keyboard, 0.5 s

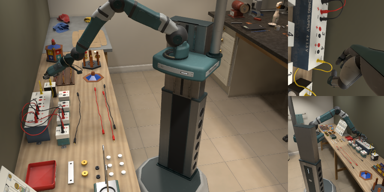R -528 738 1466, -48 70 52, -74 0 -67, 10, tips 18 29 107, 18 65 108, 6 43 74. Base. Camera 947, 1 50 86, 100 -1 0

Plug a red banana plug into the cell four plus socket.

> d44 r33 w2 k1 e1 l1
